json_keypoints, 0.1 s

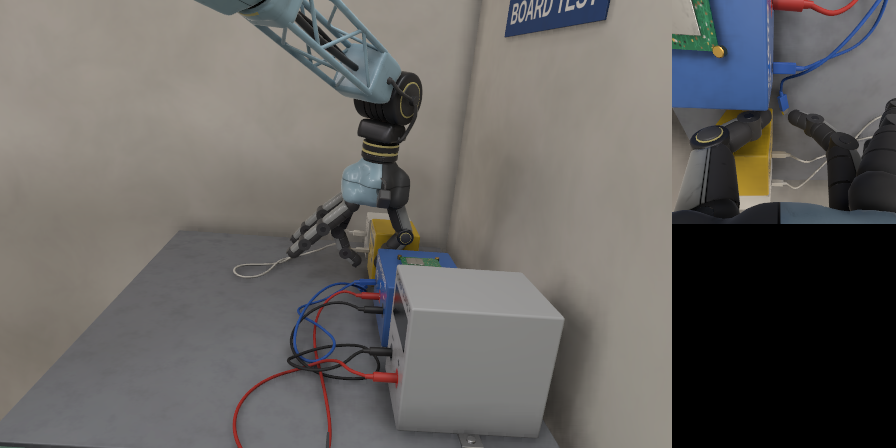R 940 -82 67, 1 8 -100, -84 54 3, 21, tips 0 -29 175, 30 124 158, 0 15 175, -30 122 159. Camera 413 -744 378, 55 79 -29, 83 -55 7
{"arm": {"points": [938.6, -91.3, 186.4, 956.9, -92.9, 66.1, 922.5, -71.0, 67.5], "thumb": [0.0, -28.7, 174.8], "index": [30.3, 123.8, 157.8], "middle": [0.0, 15.4, 175.5], "ring": [-30.3, 122.4, 158.6]}}

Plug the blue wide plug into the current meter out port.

{"arm": {"points": [938.4, -92.4, 179.2, 958.8, -95.4, 58.8, 920.4, -70.5, 60.4], "thumb": [0.0, -26.5, 175.7], "index": [30.3, 124.8, 156.8], "middle": [0.0, 22.6, 178.2], "ring": [-30.3, 124.4, 156.3]}}
